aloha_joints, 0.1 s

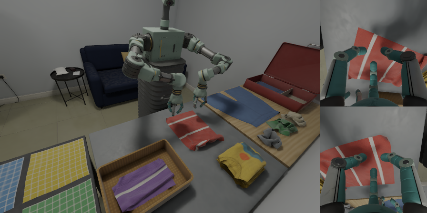R joints 87 32 -110 114 -130 85 108, 442 -134 904, 7 -1 -100, -68 73 -5, 37, tips 0 -26 146, 23 13 147, -23 13 146. L joints 75 25 -92 107 -143 104 99, 453 78 904, 6 1 -100, 66 75 5, 37, tips 0 26 147, 23 -13 147, -23 -13 147. Torso joints 438. Base. Camera 972 -625 1492, -65 45 -61, 52 85 8
[1.301, 0.444, -1.609, 1.876, -2.488, 1.814, 1.730, 0.26, 0.000, 0.026, 0.147, 0.023, -0.013, 0.147, -0.023, -0.013, 0.147, 1.521, 0.566, -1.921, 1.985, -2.270, 1.476, 1.881, 0.26, 0.000, -0.026, 0.146, 0.023, 0.013, 0.147, -0.023, 0.013, 0.146, 0.438, 0.000, 0.000, 0.000]

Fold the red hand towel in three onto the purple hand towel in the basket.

[1.220, 0.467, -1.593, 1.995, -2.547, 1.864, 1.950, 0.26, 0.000, 0.027, 0.147, 0.022, -0.013, 0.147, -0.023, -0.013, 0.147, 1.467, 0.569, -1.922, 2.067, -2.312, 1.499, 2.111, 0.26, 0.000, -0.027, 0.146, 0.022, 0.013, 0.147, -0.023, 0.013, 0.146, 0.437, 0.000, 0.000, 0.000]
